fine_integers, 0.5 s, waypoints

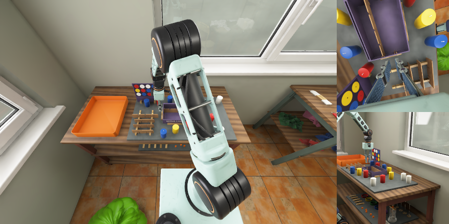R 526 191 118, 0 0 -100, -100 0 0, 18. Base. Head 0 52. Camera -4 135 736, 62 0 -78, 0 -100 0
52582,19085,11818,22240,-22173,39,1801,0,0,0,-2,9000

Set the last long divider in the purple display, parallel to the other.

51158,30867,10489,22248,-22191,-11,1800,-1,1,0,-3,8998
